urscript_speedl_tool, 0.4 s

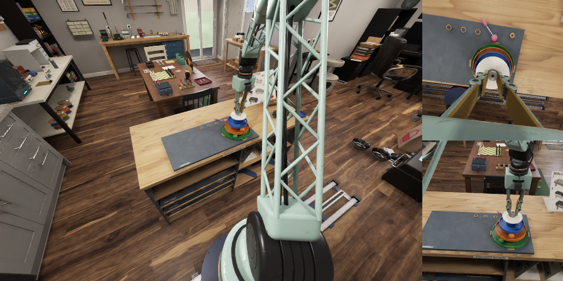R 203 559 876, 1 100 0, 89 -1 46, 26. Camera 773, 0 70 71, 100 0 0

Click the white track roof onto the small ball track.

speedl(in_tool([-0.001, -0.001, 0.038, 0.00, 0.00, 0.00]), a=5)
rq_move(234)
